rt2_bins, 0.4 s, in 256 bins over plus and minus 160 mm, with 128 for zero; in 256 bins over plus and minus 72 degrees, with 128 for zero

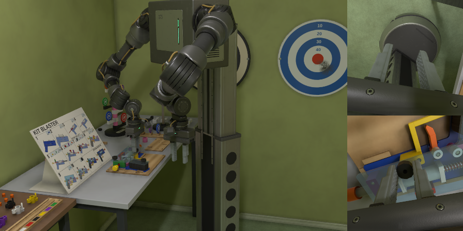R 194 -245 69, 0 0 -100, 81 59 0, 23. L 250 250 181, 0 0 -100, 42 -91 0, 37. Base. Camera 992 1447 716, -50 -83 -25, -85 52 -3

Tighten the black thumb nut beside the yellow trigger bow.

0 128 128 128 128 128 39 224 128 128 128 128 128 128 168 128 128 128
